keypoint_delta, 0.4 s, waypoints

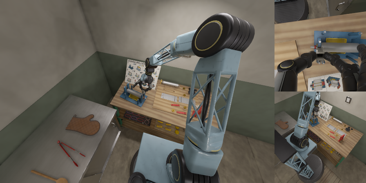R 76 700 579, -16 97 -16, -86 -5 50, 15, tips 0 -21 176, 30 102 173, 0 17 178, -30 102 173. Base. Head 17 52. Camera 1775, 1 79 62, 100 -1 0

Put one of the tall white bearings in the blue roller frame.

R499506499487500508512502493t500504499i500500500m500493498r500500500 E499500
